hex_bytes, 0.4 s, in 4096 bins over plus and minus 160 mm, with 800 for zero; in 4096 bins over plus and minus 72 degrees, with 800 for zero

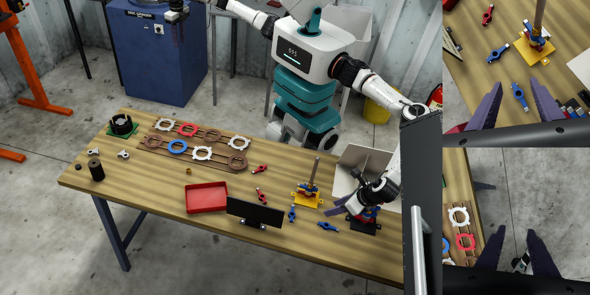R -207 851 1615, 0 100 0, 56 0 83, 40. L 411 1062 764, -35 86 36, 71 -1 70, 52. Base. Camera 1186, 0 70 71, 100 0 0

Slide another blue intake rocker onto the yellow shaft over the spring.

800800800800800800AF867C7FDA9C80080080097F800800800
